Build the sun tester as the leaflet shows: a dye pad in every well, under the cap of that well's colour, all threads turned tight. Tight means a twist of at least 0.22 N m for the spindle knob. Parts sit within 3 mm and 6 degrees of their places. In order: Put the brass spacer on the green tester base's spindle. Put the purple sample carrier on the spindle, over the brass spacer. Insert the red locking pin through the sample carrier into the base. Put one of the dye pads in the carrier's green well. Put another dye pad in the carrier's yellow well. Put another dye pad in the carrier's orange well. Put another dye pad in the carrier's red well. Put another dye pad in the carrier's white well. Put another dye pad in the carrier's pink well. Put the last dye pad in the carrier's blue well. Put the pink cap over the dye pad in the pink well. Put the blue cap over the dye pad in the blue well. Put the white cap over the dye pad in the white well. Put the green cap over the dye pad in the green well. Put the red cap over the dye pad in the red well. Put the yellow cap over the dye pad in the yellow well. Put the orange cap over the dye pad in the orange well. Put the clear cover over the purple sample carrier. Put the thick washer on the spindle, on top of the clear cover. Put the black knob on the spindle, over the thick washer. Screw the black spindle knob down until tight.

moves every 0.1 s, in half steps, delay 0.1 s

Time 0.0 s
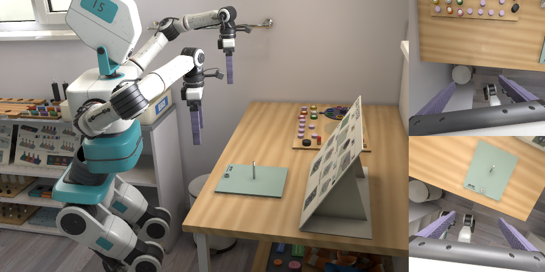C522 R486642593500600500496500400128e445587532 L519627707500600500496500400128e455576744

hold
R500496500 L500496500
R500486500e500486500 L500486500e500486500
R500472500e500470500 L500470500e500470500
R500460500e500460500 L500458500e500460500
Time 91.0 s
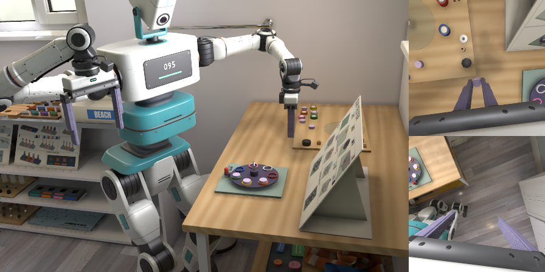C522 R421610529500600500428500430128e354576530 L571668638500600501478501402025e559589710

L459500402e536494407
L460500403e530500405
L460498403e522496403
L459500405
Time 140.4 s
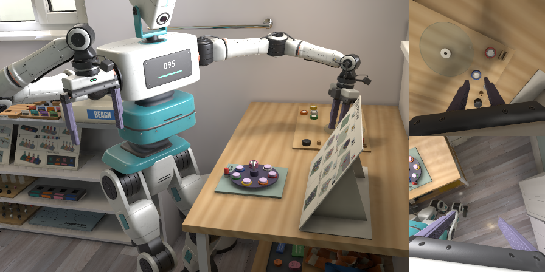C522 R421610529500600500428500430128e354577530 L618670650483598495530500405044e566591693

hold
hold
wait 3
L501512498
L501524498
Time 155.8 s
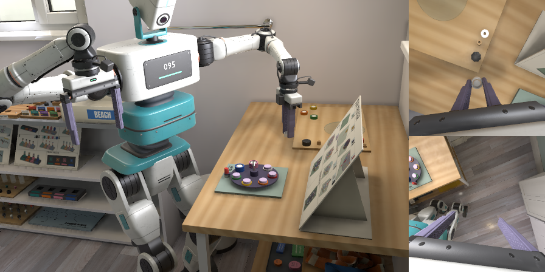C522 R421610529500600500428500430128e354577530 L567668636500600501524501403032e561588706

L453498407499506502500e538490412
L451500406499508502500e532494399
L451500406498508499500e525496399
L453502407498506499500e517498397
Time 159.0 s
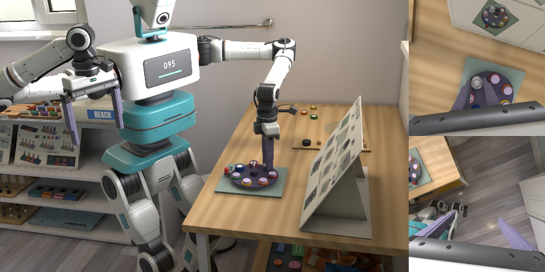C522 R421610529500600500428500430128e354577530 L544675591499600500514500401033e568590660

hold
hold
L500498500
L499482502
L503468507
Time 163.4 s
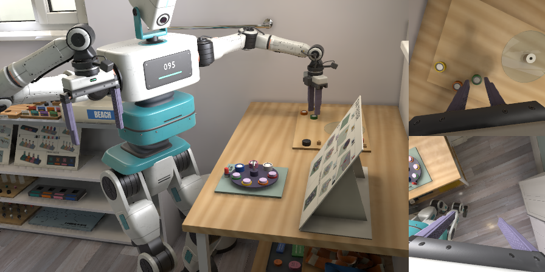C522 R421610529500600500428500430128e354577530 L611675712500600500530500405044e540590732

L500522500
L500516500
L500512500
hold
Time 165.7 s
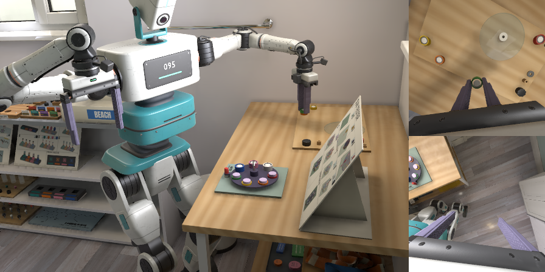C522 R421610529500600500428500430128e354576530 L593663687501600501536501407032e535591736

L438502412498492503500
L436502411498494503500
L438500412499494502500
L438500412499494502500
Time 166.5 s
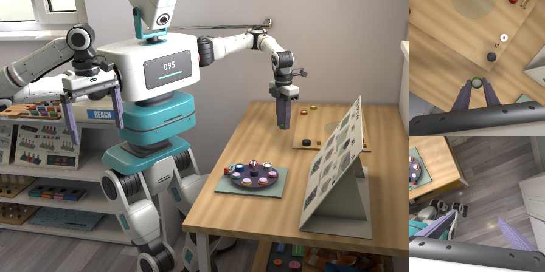C522 R421610529500600500428500430128e354576530 L563663646500600500546500411032e553589719

Re500500500 L439500413499492502500e554488420
L438500412499492502500e551484409
L439500413500494500500
L438500415500494500500
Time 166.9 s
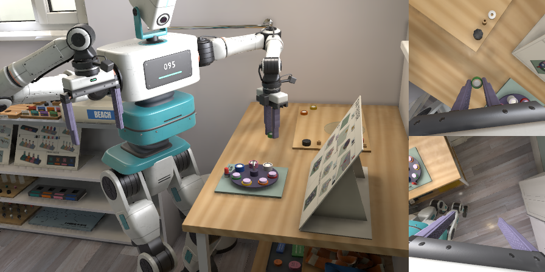C522 R421610529500600500428500430128e354576530 L551663629500600501550501414032e562587705

L439500413497494501500
L438500412497494501500
L438500412497492501500e512492386
L439500413499492502500e502492387
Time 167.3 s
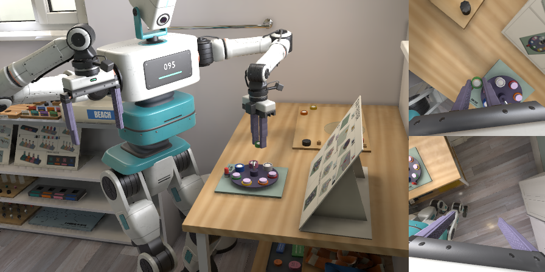C522 R421610529500600500428500430128e354576530 L536663607500600501555500417032e569585673

L439502413499494502500e492500388
L438504415497494501500e482504391
L444510421498494499500
L450516430497496501500
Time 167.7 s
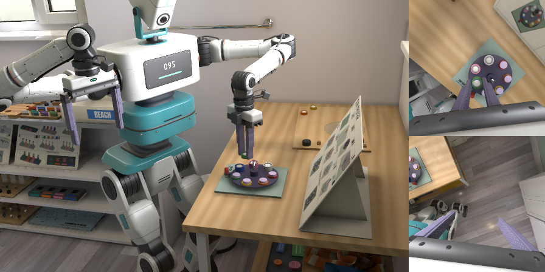C522 R421610529500600500428500430128e354576530 L522665588500600501559501420032e566586648

L462522445497496501500
L474524462
L487520480
L495514492
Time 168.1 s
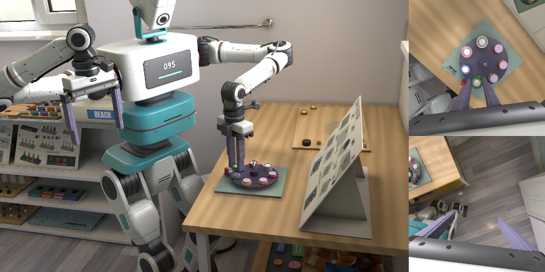C522 R421610529500600500428500430128e354576530 L516669579500600500561500421032e562589637

L498508499
hold
hold
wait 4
L502504501
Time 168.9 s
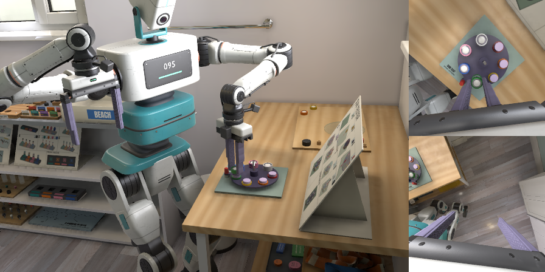C522 R421610529500600500428500430128e354576530 L516670579500600500561500421032e561590637

L502510501
L502512501
L500510500
L500508500
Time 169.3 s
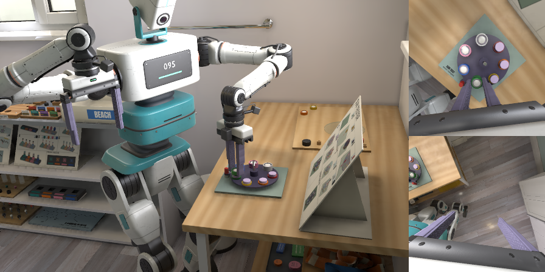C522 R421610529500600500428500430128e354576530 L516672579500600500561500421032e562590637

L500508500
L500510500
L500510500
L500506500
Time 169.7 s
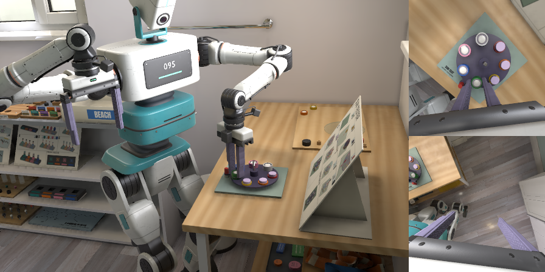C522 R421610529500600500428500430128e354576530 L516675579500600500561500421032e561592637

hold
hold
L500500500500500500510
L500500500500500500509
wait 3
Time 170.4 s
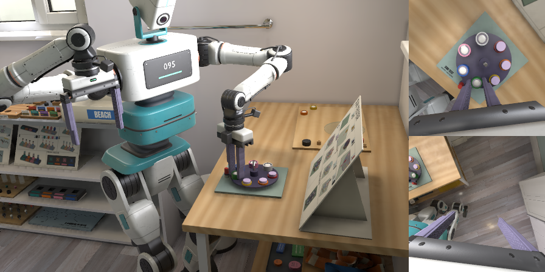C522 R421610529500600500428500430128e354576530 L516675579500600500561500421039e561592637

hold
L500496500
L502482501
L505462503
L512444508
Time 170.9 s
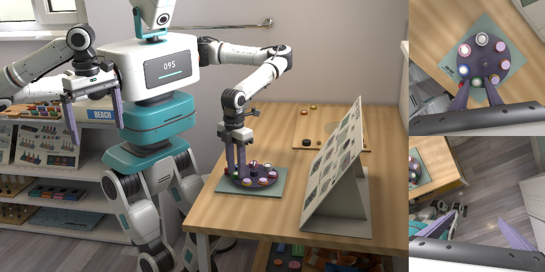C522 R421610529500600500428500430128e354576530 L516672579500600500561500421041e562590638

L525432514501500498500
L549432524504500498500
L570440536505500496503
L583460544506500494500e518470564
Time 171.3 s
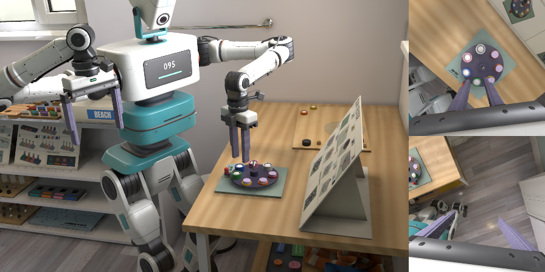C522 R421610529500600500428500430128e354576530 L522659582501600500561500421041e564584644

L591476547504500493500
L593490548504500493500
L593498551506500494500
L596500550506498494500
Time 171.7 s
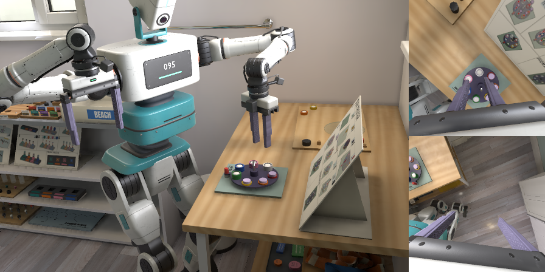C522 R421610529500600500428500430128e354577530 L544653594505600504561500420044e568580663

L596500547504498493500
L594500549505500492500
L594500549505500492500
L596500550506500494500e497494546
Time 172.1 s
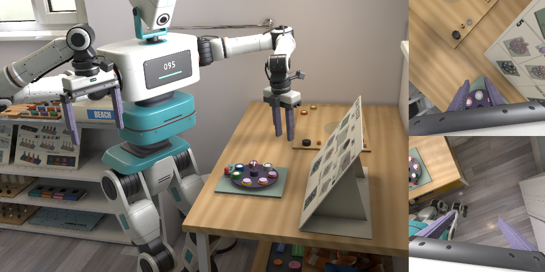C522 R421610529500600500428500430128e354577530 L563653604509599507561500421044e569581673

L596500550506500494500
L594500549504500493500
L594500549505500492500
L594500549505500492500
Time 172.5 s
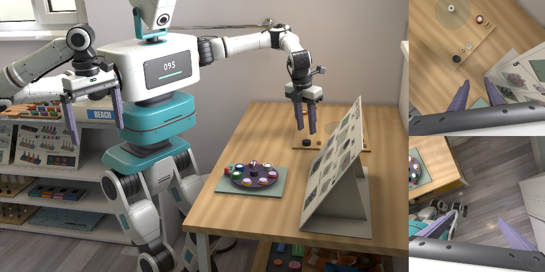C522 R421610529500600500428500430128e354577530 L587653616514598511561500421044e568581684

L594500549504500493500
L594500549504500493500
L594500549505500492500
L594502549504500493500
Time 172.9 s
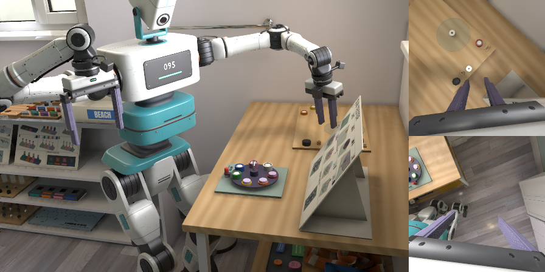C522 R421610529500600500428500430128e354577530 L608653627518597515561501421044e568583687

L596506547504500493500
L594514546505500492500e501502491
L588524545505500492500e503506485
L574542536e502512478
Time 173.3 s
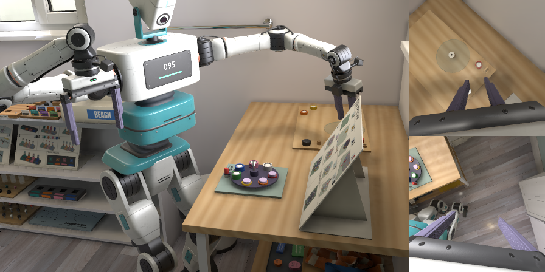C522 R421610529500600500428500430128e354576530 L629655638522596518561501421044e568584684

L559556526502500494500e504524479
L538554515e503524485
L517548506
L506534502
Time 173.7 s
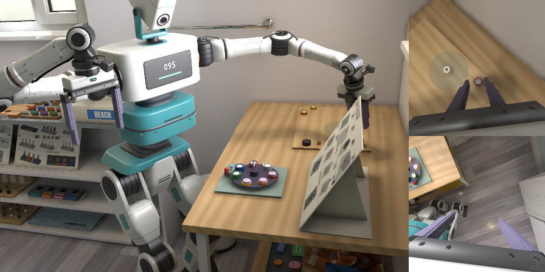C522 R421610529500600500428500430128e354576530 L640666644525595520562501421044e569589680

L501518498
L501508498
hold
hold
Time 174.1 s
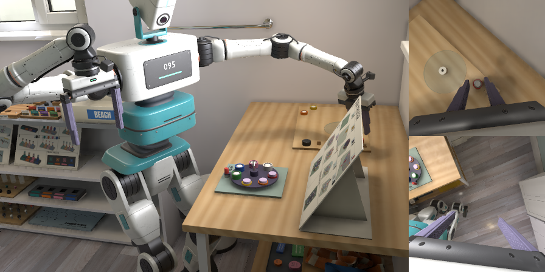C522 R421610529500600500428500430128e354577530 L641670644525595520561500421044e569590680

hold
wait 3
L498512499
L498524499
L498530499
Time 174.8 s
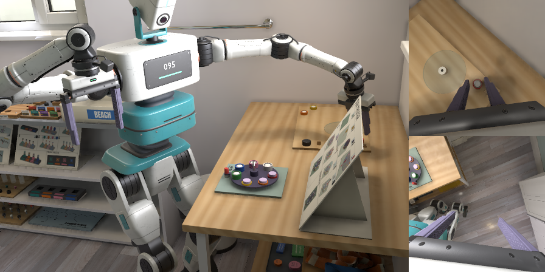C522 R421610529500600500428500430128e354576530 L641672644525595520561500421044e569591679

L500528500
L500522500
L501516498
L500510500
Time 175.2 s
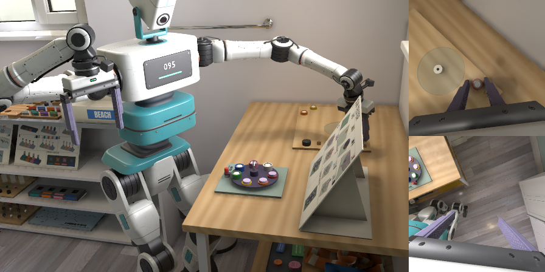C522 R421610529500600500428500430128e354576530 L641677644525595520561500421044e569593678

L500506500
hold
hold
L500500500500502500479
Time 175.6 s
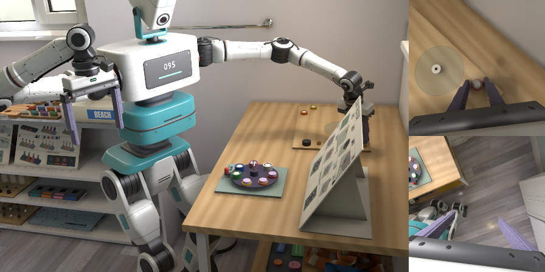C522 R421610529500600500428500430128e354576530 L641679644525595520561500421044e569593678

hold
hold
hold
hold
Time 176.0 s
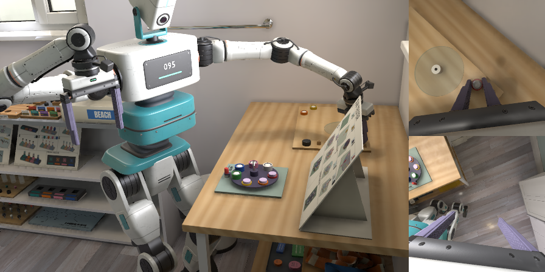C522 R421610529500600500428500430128e354576530 L641679644525595519561500421032e569593678

hold
L494482498
L484466495500502500500
L464460489500508500500
L444462483500512500500
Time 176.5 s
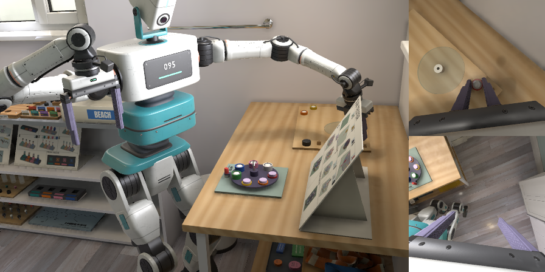C522 R421610529500600500428500430128e354576530 L639675643526595519560500420032e569591680

L425472476502516501500
L412482467502520501500
L406490461501520503500
L407496456501520503500
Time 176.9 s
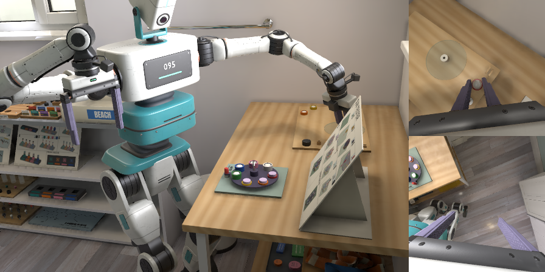C522 R421610529500600500428500430128e354576530 L621668637529594516548500412032e567587692

L409500456501522503500e498492503
L409502453499522502500
L410500447499522502500
L412502445502522501500
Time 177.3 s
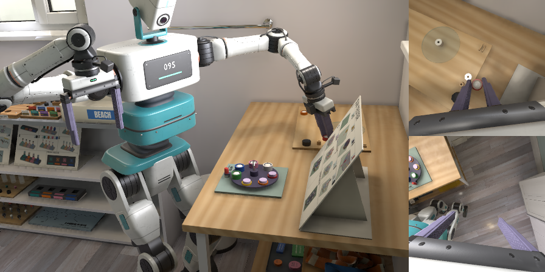C522 R421610529500600500428500430128e354577530 L600668627531594510533499405032e567586691

L415502443502522501500
L418500440501522503500
L420500436499522502500e508494443
L422502433499524502500
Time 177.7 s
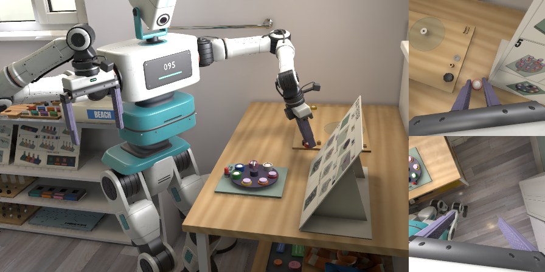C522 R421610529500600500428500430128e354576530 L582668613532595506516500401032e569586680

L423500431499524502500
L424500430499522502500
L429500426500522500500
L432502425500522500500
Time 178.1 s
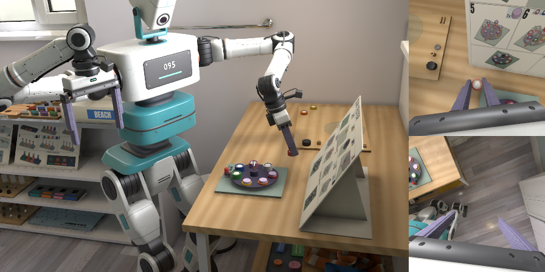C522 R421610529500600500428500430128e354576530 L565668598532595500498500400032e569586664

L438502427499520502500
L446502432499518502500e483496427
L458504444500516500500
L468504458498512499500
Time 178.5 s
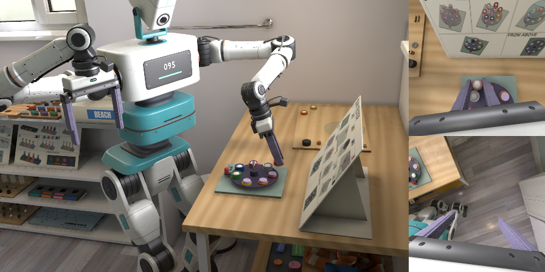C522 R421610529500600500428500430128e354577530 L553668584532595496485501401032e566586651

L481504474497508501500
L491504487
L496502495
hold
